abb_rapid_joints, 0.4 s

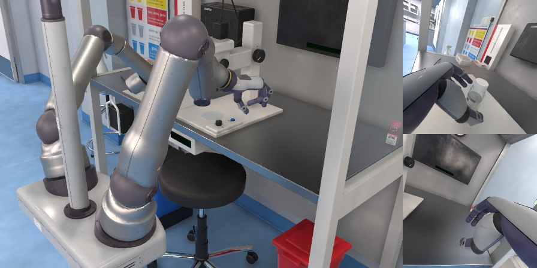R joints -19 8 140 -121 45 140, 500 -165 1040, 42 4 -91, 85 -36 38, 40, tips 16 23 137, 25 80 137, 5 80 138, -11 31 88. L joints 19 43 90 31 -39 23, 680 523 883, 84 -8 -53, -18 -97 -15, 76, tips 16 -5 137, 27 -97 138, 6 -97 138, -16 -97 134. Camera -440 -953 1528, 61 66 -44, 74 -67 1
T_ROB_R: MoveAbsJ [-19.5,7.6,140.0,-120.5,45.0,140.1], vmax, fine, tool0;
T_ROB_R: g_MoveTo 40.1;
T_ROB_R: Set_thumb [16.5,23.2,136.5];
T_ROB_R: Set_index [25.1,79.8,137.5];
T_ROB_R: Set_middle [5.5,79.9,137.9];
T_ROB_R: Set_ring [-10.9,30.6,88.1];
T_ROB_L: MoveAbsJ [18.8,42.7,89.8,31.2,-38.5,23.0], vmax, fine, tool0;
T_ROB_L: g_MoveTo 75.5;
T_ROB_L: Set_thumb [16.3,-5.1,137.3];
T_ROB_L: Set_index [26.7,-97.1,138.2];
T_ROB_L: Set_middle [5.5,-97.3,137.6];
T_ROB_L: Set_ring [-15.9,-97.1,134.2];

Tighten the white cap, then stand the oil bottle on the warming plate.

T_ROB_R: g_MoveTo 40.3;
T_ROB_R: Set_thumb [16.7,23.5,136.5];
T_ROB_R: Set_index [24.9,79.8,137.5];
T_ROB_R: Set_middle [5.5,79.9,137.8];
T_ROB_R: Set_ring [-10.9,30.9,87.5];
T_ROB_L: MoveAbsJ [19.5,36.0,98.8,28.8,-40.2,25.5], vmax, fine, tool0;
T_ROB_L: g_MoveTo 75.4;
T_ROB_L: Set_thumb [16.1,-5.3,137.3];
T_ROB_L: Set_index [26.5,-97.6,138.2];
T_ROB_L: Set_middle [5.5,-97.5,137.6];
T_ROB_L: Set_ring [-15.9,-97.4,134.2];
